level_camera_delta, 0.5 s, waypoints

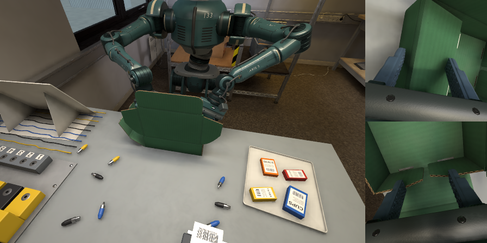R -141 496 544, 1 100 -1, -20 -1 -98, 64. L 74 503 504, -41 84 -35, -91 -37 19, 61. Base. Camera 581, 0 68 74, 100 0 0

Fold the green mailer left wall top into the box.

R497516500502500500502 L513541495492499460470 B500500500
